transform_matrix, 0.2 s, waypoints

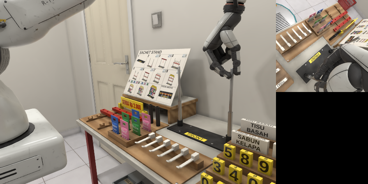R 747 -159 271, 11 -41 -91, -23 88 -43, 4, tips 21 53 177, 34 78 179, 9 79 179, -14 57 94, -30 55 84. Base. Camera 89 -515 376, 57 79 -22, 80 -60 -7
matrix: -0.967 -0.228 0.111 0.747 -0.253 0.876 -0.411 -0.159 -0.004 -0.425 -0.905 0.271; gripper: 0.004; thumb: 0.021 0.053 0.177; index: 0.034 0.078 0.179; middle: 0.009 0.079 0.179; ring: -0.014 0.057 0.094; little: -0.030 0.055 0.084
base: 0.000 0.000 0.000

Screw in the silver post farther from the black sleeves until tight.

matrix: -0.967 -0.228 0.111 0.747 -0.253 0.876 -0.411 -0.159 -0.003 -0.425 -0.905 0.271; gripper: 0.000; thumb: 0.024 0.079 0.167; index: 0.031 0.066 0.173; middle: 0.008 0.066 0.172; ring: -0.014 0.057 0.089; little: -0.029 0.056 0.080
